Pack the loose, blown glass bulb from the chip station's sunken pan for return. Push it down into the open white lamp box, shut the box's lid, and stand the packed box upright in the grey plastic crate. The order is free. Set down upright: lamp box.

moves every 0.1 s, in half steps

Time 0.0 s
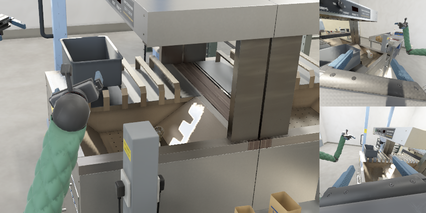C525 R451642586493507600591460509110e413748490 L362662757580507441441517421110e274773766

R499498497 L499496497
R499492497 L499492497
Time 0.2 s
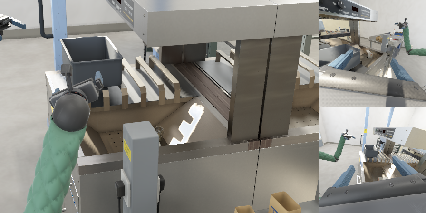C525 R452642586493507600591460509110e413748490 L362662757580507441441517421110e274773766

R497480497e500486504 L496480498e503484499
R497464497e500470504 L496464498e501468498
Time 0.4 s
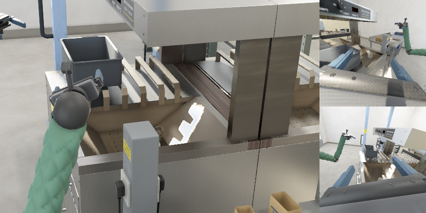C525 R452639586493507600591460509110e413747490 L362660757581507441441517421110e274772766

R497450497e500456504 L497448497e502452501
R496442498e507450505 L497442497e504446506
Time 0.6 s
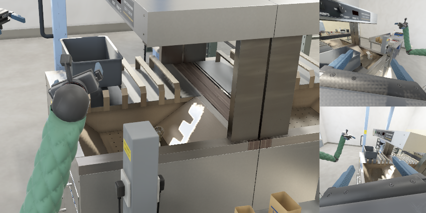C525 R452635586493507600591460509110e413742490 L362656757581507441441517421110e274767766

R499444497e507450505 L499442497e504448506
R499454497e502458505 L498452499e502456501
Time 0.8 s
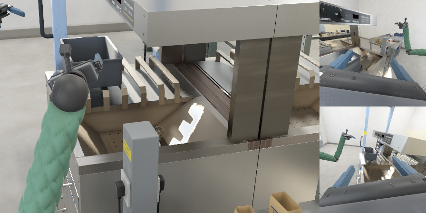C525 R451628586493507600591460509110e414736490 L362649757581507441441517421110e274761767

R499458497e500462504 L499458497e503460499
R497456497e500460504 L499456497e503460499
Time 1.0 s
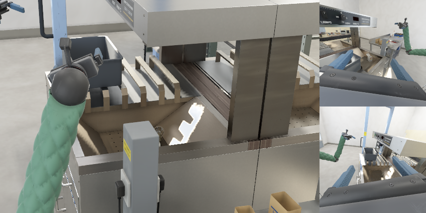C525 R452624586493507600591460509110e413732490 L362645757580507441441517421110e274757767

R497454497e500460504 L497454497e503458499
R497458497e500462504 L497456497e502458496
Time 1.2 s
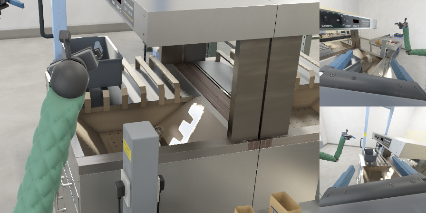C525 R452621586493507600591460509110e413727490 L362641757581507441441517421110e274753767

R498466499e496468505 L497466497e500468491
L498482499
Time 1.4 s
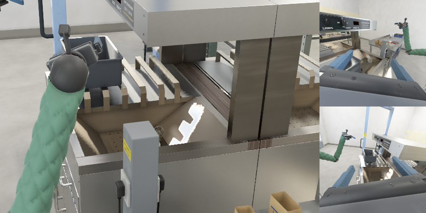C525 R451617586493507600591460509110e413724490 L362637756581507441441517421110e274749766

R499494497
hold
